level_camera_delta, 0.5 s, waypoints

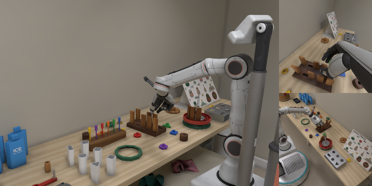R 106 601 1626, -37 88 30, 64 0 77, 29, tips 21 41 177, 34 91 178, 9 92 178, -14 57 94, -30 55 85. Base. Camera 734, 1 29 96, 100 -2 0

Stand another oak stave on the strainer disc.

R506518508500501500489t500506500i500495500m500494499r500500500l500500499 B500500500
